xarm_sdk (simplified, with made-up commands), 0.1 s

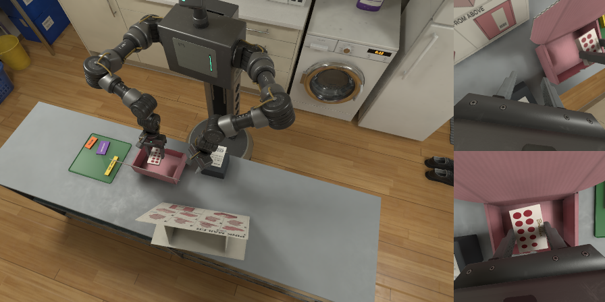R 557 -27 125, 30 6 -95, 22 -98 0, 57. L 550 181 163, 24 -32 -92, -53 -84 15, 50. Base. Camera 949 548 1261, -42 -21 -88, -41 91 -2
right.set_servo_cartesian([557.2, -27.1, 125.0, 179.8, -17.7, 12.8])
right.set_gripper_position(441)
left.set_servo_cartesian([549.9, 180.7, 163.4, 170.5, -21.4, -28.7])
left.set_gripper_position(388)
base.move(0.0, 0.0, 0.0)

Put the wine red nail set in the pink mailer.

right.set_servo_cartesian([554.7, 18.7, 105.0, 180.1, -17.9, 7.2])
right.set_gripper_position(397)
left.set_servo_cartesian([549.6, 181.3, 164.0, 170.5, -21.5, -28.6])
